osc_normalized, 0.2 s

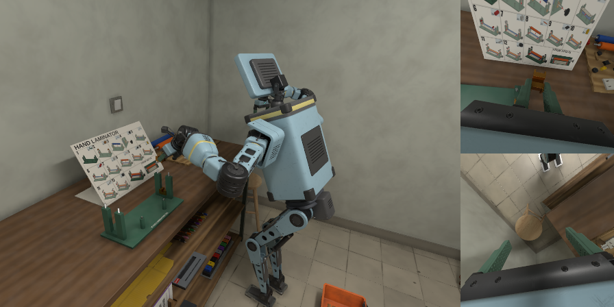R 386 -334 220, 1 1 -100, 17 99 1, 110. L 397 514 192, 70 10 -71, 14 -99 0, 24. Base. Camera -492 1216 719, 54 -74 -41, -79 -60 5

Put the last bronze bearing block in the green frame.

[0.000, 0.000, 0.000, 0.000, 0.000, 0.000, -1.00, 0.000, 0.000, 0.000, 0.000, 0.000, 0.000, 1.00, -0.027, 0.146, 0.015]
